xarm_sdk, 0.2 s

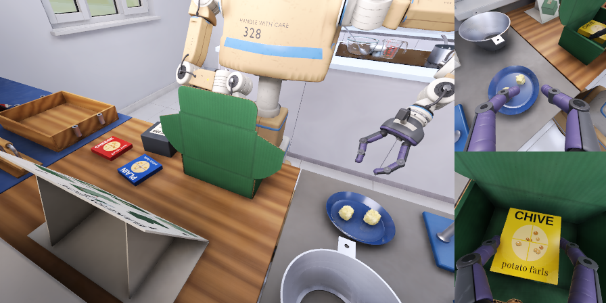R 400 -5 866, 56 10 -82, 18 -98 0, 95, tips 0 -57 146, 0 55 148. L 344 389 942, 59 -41 -70, -57 -82 0, 36, tips 0 27 146, 0 -25 146. Base. Camera 912 230 1319, -72 -33 -61, -43 90 2
right.set_servo_cartesian([399.5, -5.5, 865.8, -179.9, -34.7, 10.4])
right.set_gripper_position(643)
right.move_thumb(0.0, -56.9, 146.4)
right.move_index(0.0, 55.2, 147.6)
left.set_servo_cartesian([343.8, 389.4, 941.6, 179.9, -45.7, -34.9])
left.set_gripper_position(241)
left.move_thumb(0.0, 26.9, 146.0)
left.move_index(0.0, -25.4, 146.1)
base.move(0.0, 0.0, 0.0)

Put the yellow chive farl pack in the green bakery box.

right.set_servo_cartesian([401.8, -6.3, 839.3, -180.2, -33.5, 7.5])
right.set_gripper_position(543)
right.move_thumb(0.0, -37.5, 146.6)
right.move_index(0.0, 24.0, 145.5)
left.set_servo_cartesian([343.5, 389.5, 941.7, 179.9, -45.7, -35.0])
left.move_thumb(0.0, 26.5, 145.5)
left.move_index(0.0, -25.7, 146.2)
